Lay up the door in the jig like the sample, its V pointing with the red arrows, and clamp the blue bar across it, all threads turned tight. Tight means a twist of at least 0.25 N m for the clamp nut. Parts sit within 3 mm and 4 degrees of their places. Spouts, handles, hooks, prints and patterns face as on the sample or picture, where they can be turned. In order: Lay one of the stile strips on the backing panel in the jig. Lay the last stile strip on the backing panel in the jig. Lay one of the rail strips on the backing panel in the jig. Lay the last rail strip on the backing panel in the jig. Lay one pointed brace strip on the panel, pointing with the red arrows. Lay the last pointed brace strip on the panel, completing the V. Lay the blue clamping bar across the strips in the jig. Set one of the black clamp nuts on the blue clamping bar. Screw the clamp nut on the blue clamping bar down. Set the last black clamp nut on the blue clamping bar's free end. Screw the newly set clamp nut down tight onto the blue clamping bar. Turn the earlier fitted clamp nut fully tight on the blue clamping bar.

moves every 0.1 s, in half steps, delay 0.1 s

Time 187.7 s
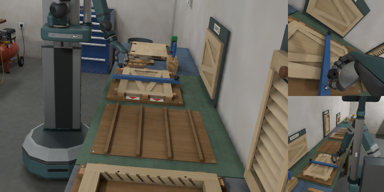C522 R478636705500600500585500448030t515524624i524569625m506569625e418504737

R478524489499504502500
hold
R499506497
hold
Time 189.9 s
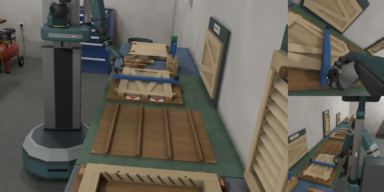C522 R473642703500600500584500445030t515524624i524569625m506569625e420508733

R499504502t501516496i499493498
R500504500m500491497
R500504500
Rt501516496
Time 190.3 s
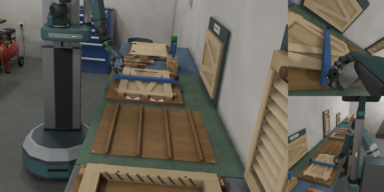C522 R473643703500600500584500445029t515525624i524568625m505569625e421508733

R500502500
R500504500
hold
R500504500
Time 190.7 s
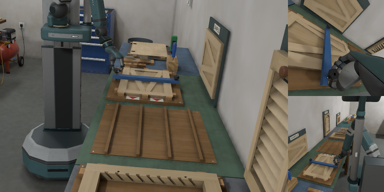C522 R473644703500600500584500445029t515525624i524568625m506569625e421508733

hold
R501504498
hold
R500502500
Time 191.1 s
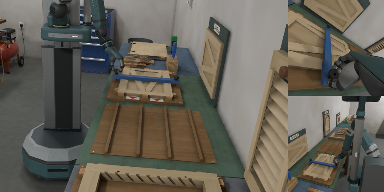C522 R473644703500600500584500445029t515525624i524568625m506569625e422509732

R500504500
hold
R501504498
R499504497
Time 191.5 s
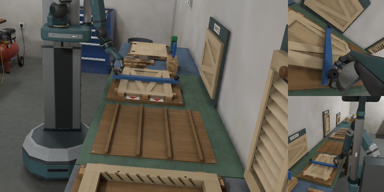C522 R473645704500600500584500445029t515524624i524568625m506568625e422510732

hold
R501504498
R498504499
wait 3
R499504502
hold
R497500497
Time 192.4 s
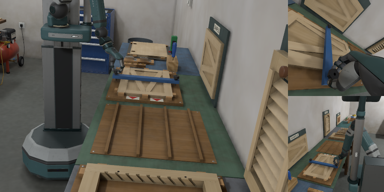C522 R473645704500600500584500446028t515524624i524568625m506568625e422510732

hold
R498500499
R497498501t499517496
hold
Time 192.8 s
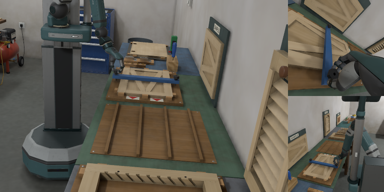C522 R473645704500600500584500445029t516525624i525568625m506568625e422509732

R498502499
R500504500
R500504500
R500506500
hold
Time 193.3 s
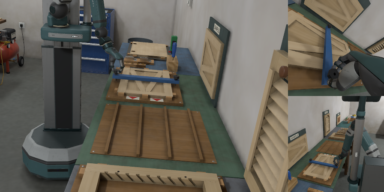C522 R473645704500600500584500445028t515525624i524568625m506568625e422510732

R500502500
R502502501
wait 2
R500504500
hold
R502504501
R503502499
R501502498
R500502500
hold
R500504500
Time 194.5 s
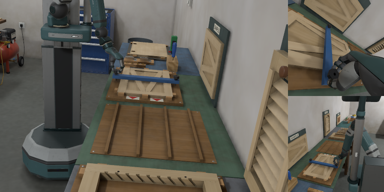C522 R473645704500600500584500445028t515525624i524568625m506568625e422510732

hold
hold
R499502497
hold
R500502500
R499504502
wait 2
R496502499t498517496m501492498
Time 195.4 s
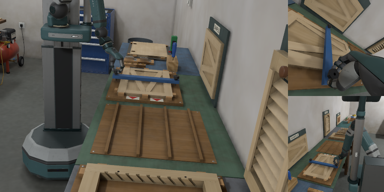C522 R473645704500600500584500445028t515525624i524568625m506568625e422510732

hold
R496502499
R496498500
R497500501
R499502502
R499504502
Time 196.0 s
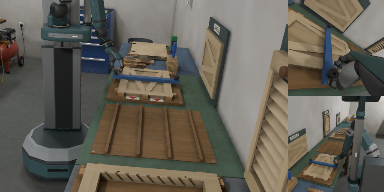C522 R473645704500600500584500445029t516526624i525569625m507570625e422509732

hold
R499506502
hold
R497502501
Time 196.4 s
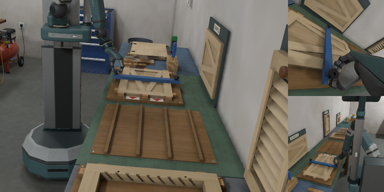C522 R473645704500600500584500445028t515526624i525569625m507569625e422510732

R499502502
hold
hold
R499504502500500500500t500515496i498492499m499490497
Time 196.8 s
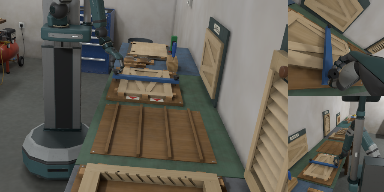C522 R473645704500600500584500445028t515526624i525569625m507570625e422509732

R499506502
R499504504
R500502504
R501502503
R501500503
R501498503
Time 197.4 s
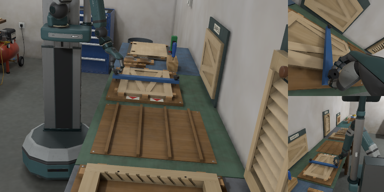C522 R473645704501600500584500445028t514525624i524568626m506570625e422509732

R502500501
R500502500
R499504502t502516496i499493498
R499506502
R502506501
R501504503
R504502501
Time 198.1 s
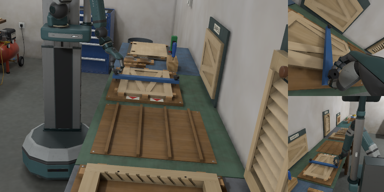C522 R473645704501600500584499445028t514525624i524568625m506569625e422510732

R503502499
hold
R500502500
R500504500
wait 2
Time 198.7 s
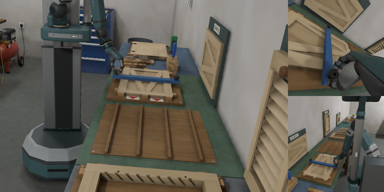C522 R473645704500600500584500445028t514524624i524568625m506569625e422510732

R503502497
R504502495
R503500497
R504498495
R501500496
R498500499t502518496i499495499m500493498
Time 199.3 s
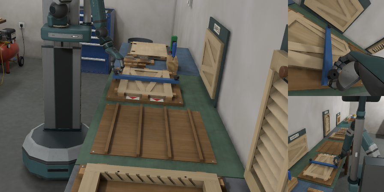C522 R474645703500600500584500446029t515523624i524567625m506568625e422510732

R498502499
R501504498
R501504498
hold
